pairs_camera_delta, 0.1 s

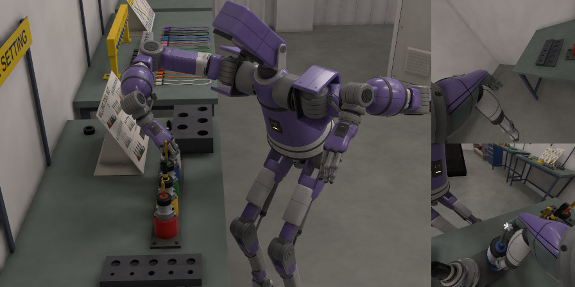R -174 22 2078, 15 61 78, 68 51 -53, 45, tips 10 16 124, 25 76 125, 7 77 125, -10 43 56. L 334 70 1650, 1 87 50, 55 -42 72, 96, tips 15 12 123, 21 -106 124, 4 -106 125, -13 -107 122. Base. Camera 1217, -1 -86 -50

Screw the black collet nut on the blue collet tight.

R: position x=+0 y=+0 z=+0 rotation rx=+0.0 ry=+0.3 rz=+0.3 grip=+5 thumb thumb_x=+0 thumb_y=-4 thumb_z=+0 index index_x=+0 index_y=+5 index_z=+0 middle middle_x=+0 middle_y=+5 middle_z=+0 ring ring_x=+0 ring_y=+0 ring_z=+0 | L: position x=+0 y=+0 z=+0 | base forward=+0 left=+0 turn_left=+0.0
